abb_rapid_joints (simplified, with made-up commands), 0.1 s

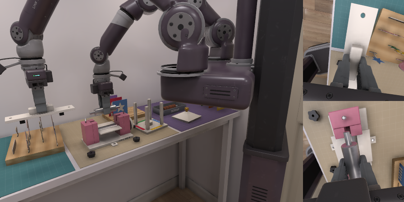R joints -38 47 27 68 0 38 -28, 437 104 133, 0 0 -100, 91 -41 0, 27. L joints 19 34 22 83 0 40 -134, 483 338 207, 1 0 -100, 91 -41 1, 19. Torso joints 803. Base. Camera -137 676 388, 50 -82 -27, -86 -51 -3
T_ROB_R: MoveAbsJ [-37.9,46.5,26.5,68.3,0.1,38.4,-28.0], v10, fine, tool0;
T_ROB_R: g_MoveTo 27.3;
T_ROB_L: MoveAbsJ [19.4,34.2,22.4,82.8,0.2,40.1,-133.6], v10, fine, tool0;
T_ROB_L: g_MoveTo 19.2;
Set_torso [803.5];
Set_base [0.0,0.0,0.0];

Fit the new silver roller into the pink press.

T_ROB_R: MoveAbsJ [-38.0,48.6,26.7,67.0,0.0,37.3,-27.9], v100, fine, tool0;
T_ROB_R: g_MoveTo 0.2;
T_ROB_L: g_MoveTo 0.4;
Set_base [-0.1,0.1,0.0];
